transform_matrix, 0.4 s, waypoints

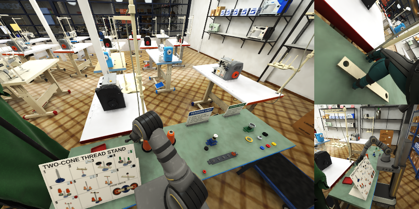R 518 82 14, -1 -7 -100, 94 -34 1, 76, tips 12 -5 104, 18 83 105, 3 83 106. Base. Camera 19 129 775, 71 -27 -64, -36 -93 0
matrix: 0.338 0.941 -0.012 0.518 0.939 -0.338 -0.070 0.082 -0.070 0.012 -0.997 0.014; gripper: 0.076; thumb: 0.012 -0.005 0.104; index: 0.018 0.083 0.105; middle: 0.003 0.083 0.106
base: 0.000 0.000 0.000

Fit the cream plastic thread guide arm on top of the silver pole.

matrix: 0.345 0.939 -0.015 0.518 0.936 -0.345 -0.066 0.083 -0.067 0.009 -0.998 0.013; gripper: 0.065; thumb: 0.012 0.001 0.105; index: 0.018 0.076 0.105; middle: 0.003 0.078 0.106
base: 0.001 0.000 0.000
